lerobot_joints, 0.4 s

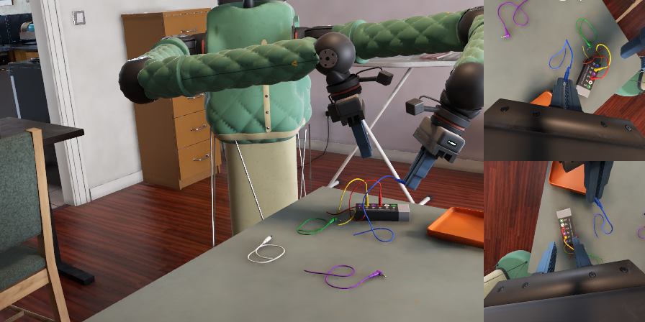R joints 90 3 -82 73 91 -80 -13, 837 287 150, 4 30 -95, 99 -13 0, 32. L joints 101 49 -108 75 128 -72 114, 926 364 107, 0 -49 -87, -99 -9 6, 5. Torso joints 543. Camera 1969 145 479, -95 -10 -29, -8 99 -7
{"right_j1.pos": 89.8, "right_j2.pos": 2.9, "right_j3.pos": -82.2, "right_j4.pos": 73.1, "right_j5.pos": 90.7, "right_j6.pos": -79.7, "right_j7.pos": -12.6, "right_grip.pos": 29, "left_j1.pos": 101.5, "left_j2.pos": 49.0, "left_j3.pos": -108.4, "left_j4.pos": 74.6, "left_j5.pos": 127.8, "left_j6.pos": -71.9, "left_j7.pos": 113.5, "left_grip.pos": 5, "t1.pos": 543.1}

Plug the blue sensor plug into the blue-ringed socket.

{"right_j1.pos": 83.4, "right_j2.pos": 3.2, "right_j3.pos": -76.5, "right_j4.pos": 73.7, "right_j5.pos": 88.9, "right_j6.pos": -62.4, "right_j7.pos": -15.4, "right_grip.pos": 29, "left_j1.pos": 95.3, "left_j2.pos": 56.9, "left_j3.pos": -100.1, "left_j4.pos": 78.7, "left_j5.pos": 141.3, "left_j6.pos": -75.6, "left_j7.pos": 96.5, "left_grip.pos": 0, "t1.pos": 543.5}
